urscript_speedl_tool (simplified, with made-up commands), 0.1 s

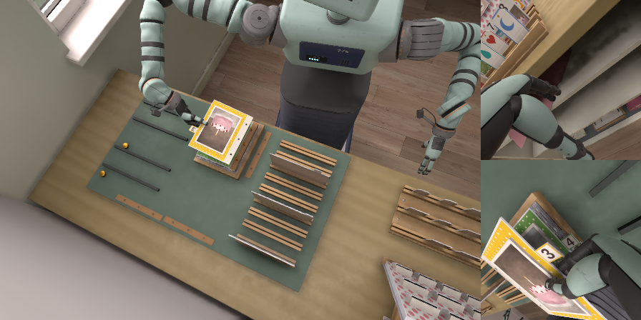R -215 954 521, 91 6 -42, -5 100 4, 0, tips 14 30 105, 18 42 105, 3 43 105. L 520 1111 430, 0 100 1, 26 -1 96, 81, tips 13 10 103, 18 -89 104, 3 -90 105. Base. Camera 1832, -10 92 37, 99 10 0

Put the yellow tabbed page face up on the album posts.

right: speedl(in_tool([0.000, 0.033, 0.036, 0.00, 0.00, 0.00]), a=5)
right: rq_move(254)
right: set_thumb([0.000, 0.000, 0.000])
right: set_index([0.000, 0.000, 0.000])
right: set_middle([0.000, 0.000, 0.000])
left: speedl(in_tool([0.000, 0.000, 0.000, 0.00, 0.00, 0.00]), a=5)
left: rq_move(0)
left: set_thumb([0.000, 0.000, 0.000])
left: set_index([0.000, 0.000, 0.000])
left: set_middle([0.000, 0.000, 0.000])
set_base([0.000, 0.000, 0.00])
